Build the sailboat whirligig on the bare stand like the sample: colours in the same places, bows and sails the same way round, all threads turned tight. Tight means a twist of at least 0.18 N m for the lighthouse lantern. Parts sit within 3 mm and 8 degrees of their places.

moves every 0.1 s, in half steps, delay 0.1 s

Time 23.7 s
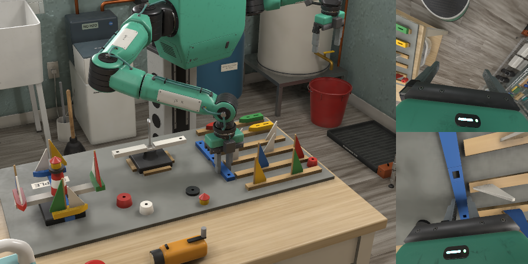C529 R524744634500600500590500543025e434671653 L618688752500600500578500563110e652649838

R498454501
R491428500
R478410501
R459408500e462464510 Le500500496
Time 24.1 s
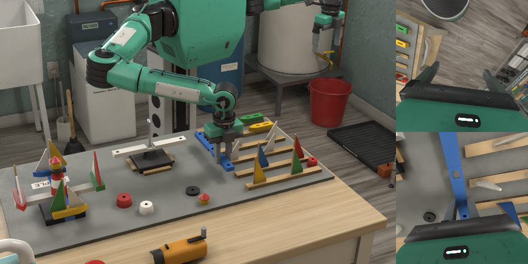C529 R523736634500600500590500543025e432668653 L618688752500600500578500563110e652649838

R438418500
R422432499
R410446499
R406454499
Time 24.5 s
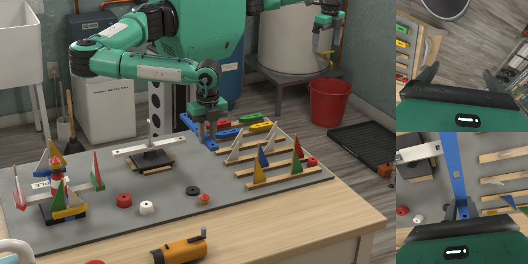C529 R508717633500600500590500543025e420662657 L618688752500600500578500563110e652649838

R405454497
R405454497
R406456499
R413460500
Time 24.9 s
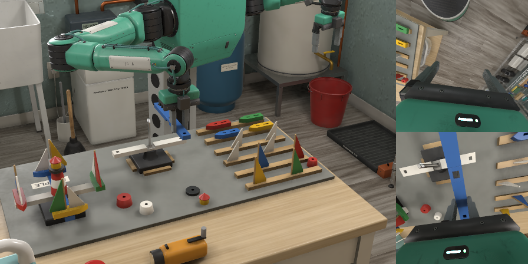C529 R488707633500600500590500543025e403661665 L618688752500600500578500563110e652649838

R425466500
R450482500
R473498501
R489504501
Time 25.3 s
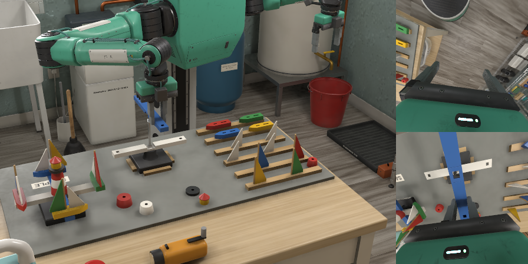C529 R474702632500600500590500543025e392662673 L618688752500600500578500563110e652649837

hold
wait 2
R501500502
R501504502
R501508502
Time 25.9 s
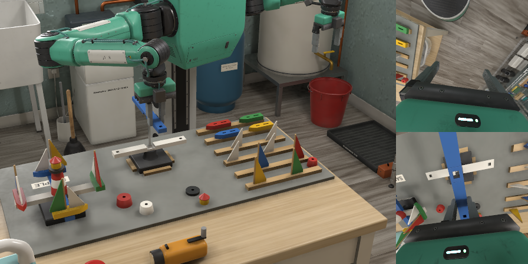C529 R473703632500600500590500543025e391662674 L618688752500600500578500563110e652649837

R499510503
R499518503
R499528503
R499544503
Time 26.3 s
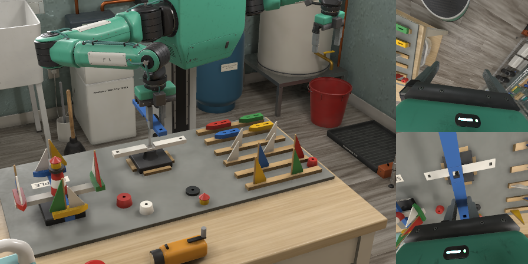C529 R473705632500600500590500543025e391663674 L618688752500600500578500563110e652649837

R499558503
R499570503
R499574503
R499562503
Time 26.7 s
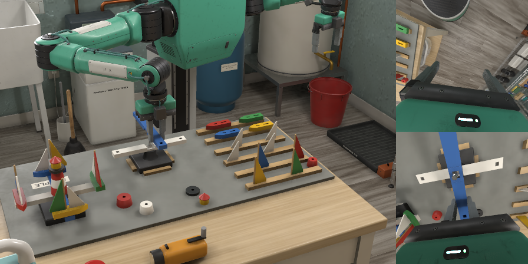C529 R473716632500600500590500543025e390664675 L618688752500600500578500563110e652649837

R499546503
R499524503
hold
hold
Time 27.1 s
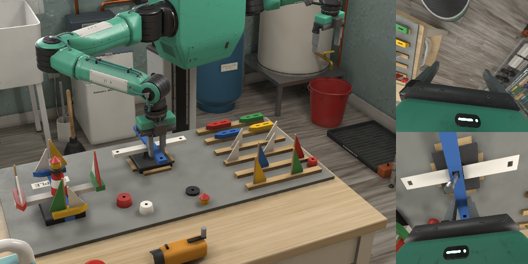C529 R473730632500600500590500543025e390666675 L618688752500600500578500563110e652649837

hold
R501498502
R501500502499500498500
R501504502e504494498 Le500500496
R499506503
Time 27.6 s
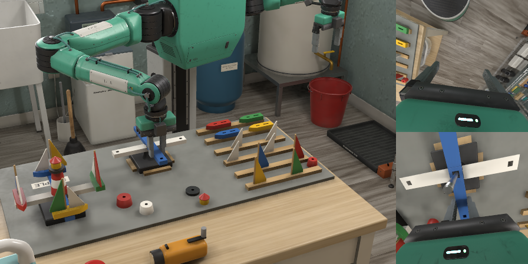C529 R473730632501600500590500543025e390666675 L618688752500600500578500563110e652649837

R501506502
R499506503
R499504503
R499502503498500501513
